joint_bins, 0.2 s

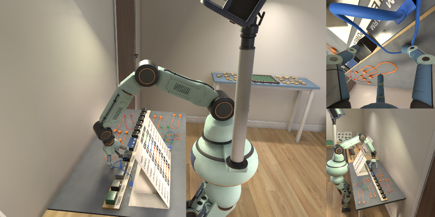R joints -9 56 89 -35 48 22, 501 -18 44, -13 -43 -89, 95 21 -23, 104, tips 0 -60 147, 52 30 147, -52 29 147. Torso joints 313. Base. Camera 180 1069 843, 7 -91 -41, -100 -9 4

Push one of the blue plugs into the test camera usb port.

127 133 114 133 135 122 186 128 128 128 128 128 128 128 128 128 128 128 128 128
